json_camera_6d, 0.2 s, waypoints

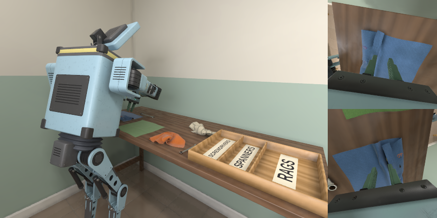R -304 9 1423, -32 95 0, -60 -21 -77, 32. L -452 -22 1547, -23 97 -8, 61 20 77, 31. Base. Camera 1246, 2 -97 -22
{"right": {"position": [-0.304, 0.009, 1.423], "rotation": [0.730, 0.247, -0.637, -0.602, -0.208, -0.771], "gripper": 0.032}, "left": {"position": [-0.452, -0.022, 1.547], "rotation": [-0.762, -0.127, 0.635, 0.607, 0.205, 0.768], "gripper": 0.031}, "base": [0.000, 0.000, 0.000]}

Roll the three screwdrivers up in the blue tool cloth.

{"right": {"position": [-0.301, -0.007, 1.423], "rotation": [0.738, 0.242, -0.630, -0.632, -0.077, -0.771], "gripper": 0.036}, "left": {"position": [-0.449, -0.038, 1.546], "rotation": [-0.754, -0.153, 0.638, 0.635, 0.075, 0.769], "gripper": 0.036}, "base": [0.000, 0.000, 0.000]}
